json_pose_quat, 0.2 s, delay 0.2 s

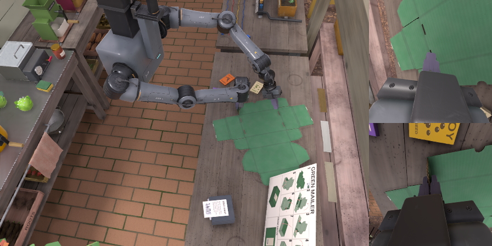R 527 119 54, -1 0 -100, 85 52 -1, 7. L 734 173 76, 46 -24 -85, -88 0 -47, 0. Base. Camera 717 -830 1408, -28 46 -85, 92 39 -9
{"right": {"position": [0.527, 0.119, 0.054], "rotation": [0.002, -0.488, -0.873, 0.002], "gripper": 0.007}, "left": {"position": [0.734, 0.173, 0.076], "rotation": [0.087, -0.661, 0.700, -0.255], "gripper": 0.000}, "base": [0.000, 0.000, 0.000]}

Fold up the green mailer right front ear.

{"right": {"position": [0.530, 0.115, 0.055], "rotation": [0.002, -0.484, -0.875, 0.001], "gripper": 0.000}, "left": {"position": [0.734, 0.174, 0.076]}}
